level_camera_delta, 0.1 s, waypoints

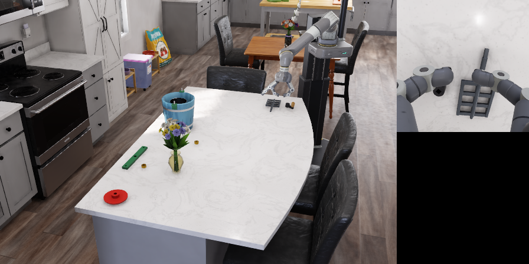R 550 1114 2690, -7 99 -14, -98 -4 19, 24, tips 0 -25 158, 30 124 157, 0 22 160, -30 125 157. Base. Camera 1234, -1 46 89, 100 1 0

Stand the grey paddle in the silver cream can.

R439549505514510492501t500500500i500500500m500500500r500500500 B500500501
